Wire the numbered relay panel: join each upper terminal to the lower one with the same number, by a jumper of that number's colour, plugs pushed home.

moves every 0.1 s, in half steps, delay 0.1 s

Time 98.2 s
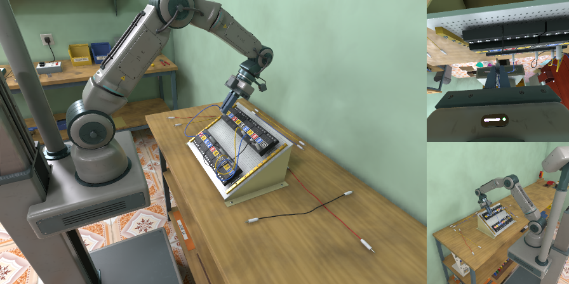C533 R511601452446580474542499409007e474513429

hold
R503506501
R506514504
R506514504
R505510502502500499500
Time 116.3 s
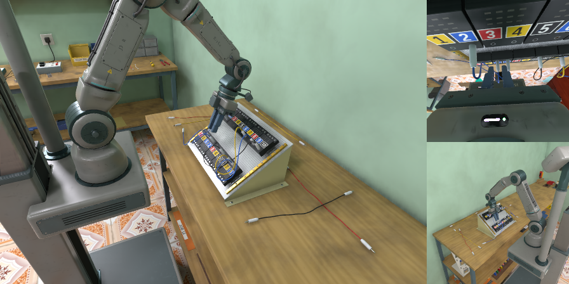C533 R502611441464592483542499409017e460502423

R510402533506474490513
R483416547511460486500
R458440562513448482500
R439466574519438479500
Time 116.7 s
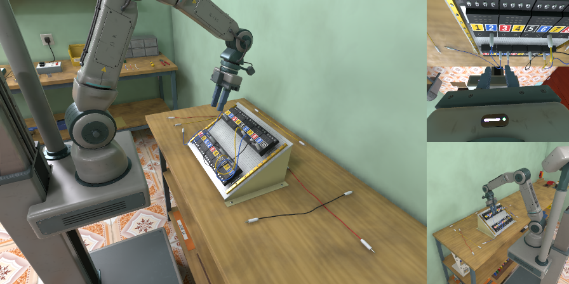C533 R504592447473595482556500417030e451497420

R430486578523434479500
R429500581526432480500
R432512578528430484500
R435528576530430489500
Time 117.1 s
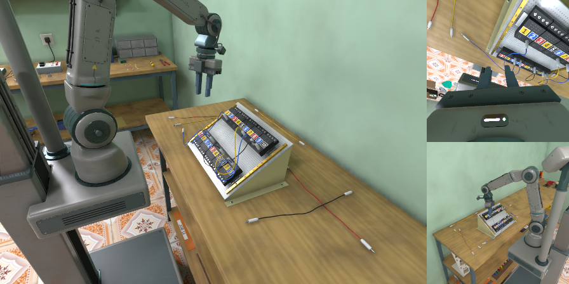C533 R491588463494599489586500449030e437491415

R439546569532430493500
R445564564532430497500
R453578553532430501500
R460594545531432504500
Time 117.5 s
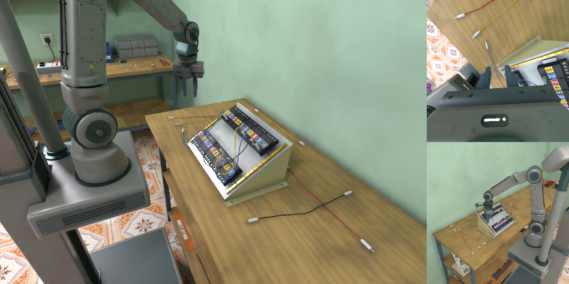C533 R478596477501600510600500497030e432490413

R468604534530436507500
R473608527527442509500
R480602519522452509500
R485592514516466510500e600548530
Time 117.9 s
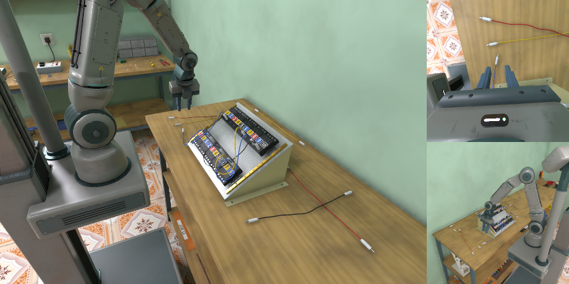C533 R471616484488596527591500541030e445494419

R491572509510480506500
R494548505504490503500
R496524502
hold
